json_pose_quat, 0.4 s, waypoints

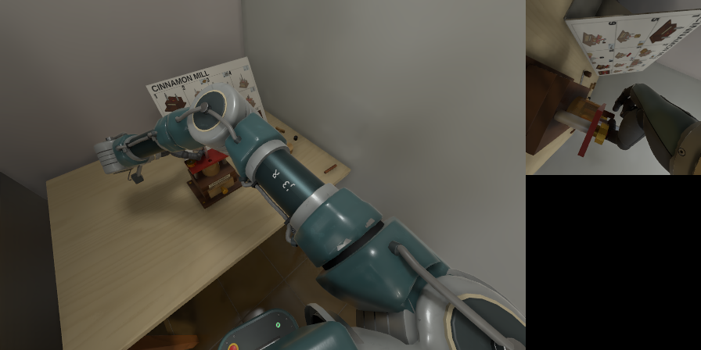R 598 -45 148, -31 -88 -35, 94 -33 0, 8, tips 17 30 106, 18 62 108, 6 43 71, -10 40 63, -21 40 57. Base. Camera 125 -31 554, 58 -25 -77, -40 -92 0
{"arm": {"position": [0.598, -0.045, 0.148], "rotation": [0.329, 0.670, 0.475, -0.466], "gripper": 0.008, "thumb": [0.017, 0.030, 0.106], "index": [0.018, 0.062, 0.108], "middle": [0.006, 0.043, 0.071], "ring": [-0.010, 0.040, 0.063], "little": [-0.021, 0.040, 0.057]}, "base": [0.000, 0.000, 0.000]}

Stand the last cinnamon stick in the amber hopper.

{"arm": {"position": [0.602, -0.036, 0.283], "rotation": [0.361, 0.586, 0.645, -0.333], "gripper": 0.012, "thumb": [0.017, 0.028, 0.106], "index": [0.017, 0.066, 0.107], "middle": [0.006, 0.043, 0.075], "ring": [-0.010, 0.040, 0.066], "little": [-0.022, 0.039, 0.060]}}
